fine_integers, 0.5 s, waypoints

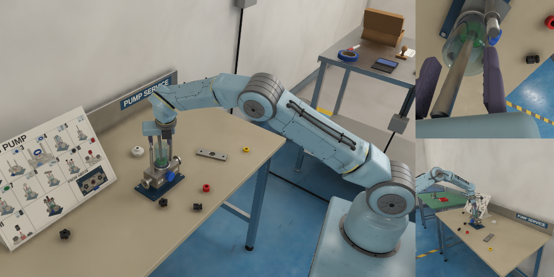R 746 -43 982, 10 -21 -97, -84 -54 3, 48. Base. Camera 220 840 1752, 32 -74 -59, -90 -42 5
74594,-4267,98179,26207,-14343,2869,4806,0,0,0

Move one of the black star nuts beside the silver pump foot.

74742,-3889,103594,26306,-14089,3059,4806,-4,-4,0
